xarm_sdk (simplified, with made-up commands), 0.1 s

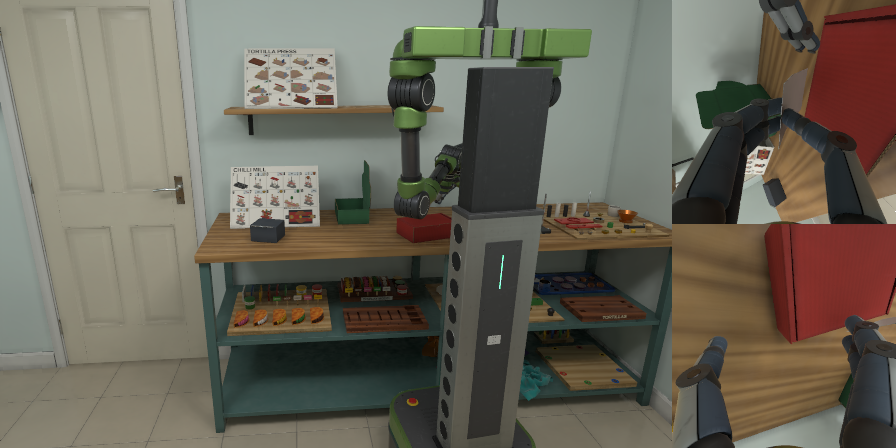R 520 -155 996, -7 37 -93, -13 92 37, 126, tips 0 -73 146, 12 72 147, -12 72 147. L 459 -23 1071, 81 13 -58, -57 -9 -82, 0, tips 0 5 143, 12 -6 145, -12 -5 146. Base. Camera -1372 763 1542, 94 -19 -30, -20 -98 -1
right.set_servo_cartesian([520.0, -155.2, 995.7, 158.1, -0.9, -171.3])
right.set_gripper_position(850)
right.move_thumb(0.0, -73.1, 145.9)
right.move_index(11.5, 71.9, 146.8)
right.move_middle(-11.5, 72.5, 146.9)
left.set_servo_cartesian([458.5, -23.5, 1070.6, -125.1, 0.1, -81.2])
left.set_gripper_position(0)
left.move_thumb(0.0, 5.1, 142.8)
left.move_index(11.5, -6.0, 145.4)
left.move_middle(-11.5, -5.3, 146.0)
base.move(0.0, 0.0, 0.0)

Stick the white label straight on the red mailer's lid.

right.set_servo_cartesian([519.9, -155.1, 995.8, 158.1, -1.0, -171.3])
right.move_index(11.5, 71.8, 146.9)
right.move_middle(-11.5, 72.4, 147.0)
left.set_servo_cartesian([457.0, -23.6, 1056.0, -125.1, 0.1, -81.2])
left.set_gripper_position(3)
left.move_thumb(0.0, -14.1, 132.6)
left.move_index(11.5, 18.9, 129.5)
left.move_middle(-11.5, 20.4, 130.0)
